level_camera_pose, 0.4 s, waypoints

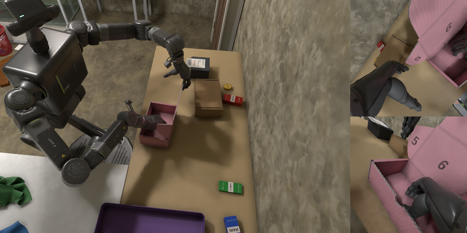R -82 1033 678, 11 98 14, 95 -15 28, 27, tips 15 26 124, 21 68 125, 4 68 126, -12 69 122, -27 71 109. L 10 903 872, -41 90 14, -84 -43 33, 96, tips 15 12 123, 21 -101 126, 4 -106 125, -13 -107 122, -29 -104 102. Base. Camera 1053, 1 81 59, 100 -1 0
R480758419511598514595485528027t500500500i500500500m500500500r500500500l500500500 L503726468459590514416457533096t500500500i500500500m500500500r500500500l500500500 B500500500

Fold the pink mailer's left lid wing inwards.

R479762419510599514595486528026i500499499 L503725468457589515416455530096i500496498l501501500
